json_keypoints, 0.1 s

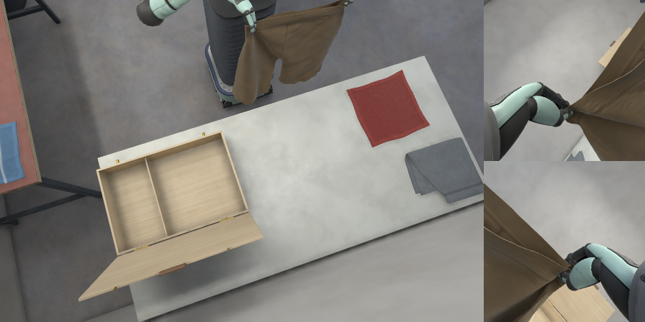R 488 -125 1345, 49 7 -87, 86 14 50, 0, tips 11 41 100, 20 46 105, 8 52 107. L 491 205 1346, 55 -16 -82, -79 22 -57, 0, tips 17 -41 102, 19 -47 106, 6 -41 103. Base. Camera 1058 -352 2243, -19 7 -98, 32 95 1
{"right": {"points": [428.5, -133.9, 1449.5, 479.1, -126.3, 1340.5, 496.2, -123.5, 1350.5], "thumb": [10.9, 41.3, 100.3], "index": [19.5, 46.3, 105.1], "middle": [7.5, 52.3, 106.7]}, "left": {"points": [425.4, 223.7, 1444.9, 483.1, 206.9, 1340.5, 499.0, 202.5, 1351.9], "thumb": [16.8, -41.1, 101.8], "index": [18.7, -46.6, 106.1], "middle": [5.5, -41.3, 103.3]}, "base": [0.0, 0.0, 0.000]}

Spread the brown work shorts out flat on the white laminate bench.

{"right": {"points": [428.8, -134.2, 1434.5, 479.3, -126.3, 1325.4, 496.4, -123.5, 1335.4], "thumb": [17.7, 67.9, 82.0], "index": [15.5, 21.6, 90.0], "middle": [4.5, 34.3, 97.7]}, "left": {"points": [426.4, 224.5, 1429.5, 483.7, 207.6, 1325.0, 499.6, 203.2, 1336.3], "thumb": [19.1, -71.1, 80.3], "index": [14.8, -17.3, 88.8], "middle": [4.0, -32.3, 97.9]}}
